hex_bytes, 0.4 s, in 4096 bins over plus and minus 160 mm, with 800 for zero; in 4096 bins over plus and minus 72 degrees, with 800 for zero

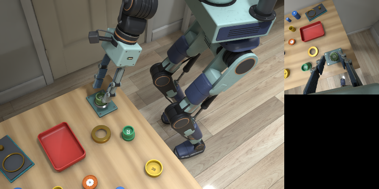R -82 644 539, -35 92 -21, -52 0 85, 52. Base. Camera 722, 4 78 63, 100 -5 0

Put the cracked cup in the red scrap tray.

7CC8537EB7FE82C81D9F1800800800
